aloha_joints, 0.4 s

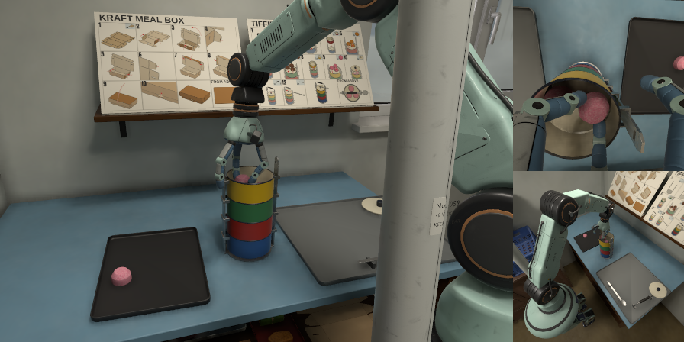R joints -20 27 87 5 63 -42, 473 207 216, -12 9 -99, 52 86 2, 65, tips 0 -25 146, 56 32 146, -26 17 148. Torso joints 281. Base. Camera -277 431 545, 88 -31 -37, -32 -95 3
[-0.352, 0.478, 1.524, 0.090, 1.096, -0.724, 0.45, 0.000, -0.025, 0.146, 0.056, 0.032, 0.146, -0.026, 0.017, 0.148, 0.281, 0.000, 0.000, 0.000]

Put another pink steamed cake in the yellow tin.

[-0.353, 0.504, 1.553, 0.093, 1.039, -0.728, 0.35, 0.000, -0.023, 0.146, 0.056, 0.032, 0.146, -0.023, 0.013, 0.147, 0.281, 0.000, 0.000, 0.000]
